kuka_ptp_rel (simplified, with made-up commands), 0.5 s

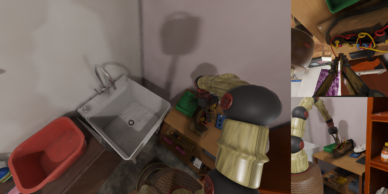R joints -23 28 19 85 -30 81 146, 556 74 155, -23 -64 -74, 94 -33 -1, 5. Torso joints 159. Base. Head 39 54. Camera 37 239 840, 46 37 -81, 62 -78 0

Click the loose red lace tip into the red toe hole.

PTP_REL {A1 -0.22, A2 2.24, A3 0.36, A4 -1.31, A5 -0.89, A6 1.42, A7 1.62}
GRIP(0.0)
